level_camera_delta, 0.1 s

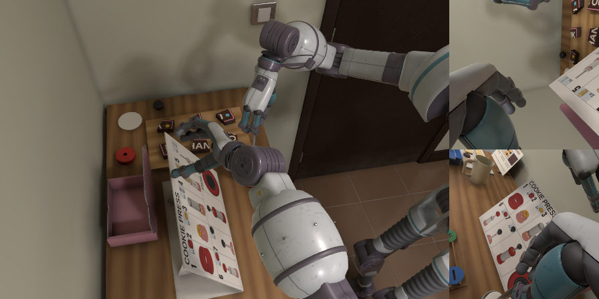R 91 873 750, -2 100 -4, -56 -4 -83, 17, tips 21 40 153, 30 77 155, 6 77 154. L -108 773 573, -86 50 6, -7 0 -100, 92, tips 21 -2 154, 30 -114 155, 5 -114 154. Base. Camera 2022, 0 80 60, 100 0 0

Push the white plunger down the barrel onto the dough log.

R489494491500500500503t500498500i500502500m500501500 L500500500500500500501t500501500i500500500m500500500 B500500500
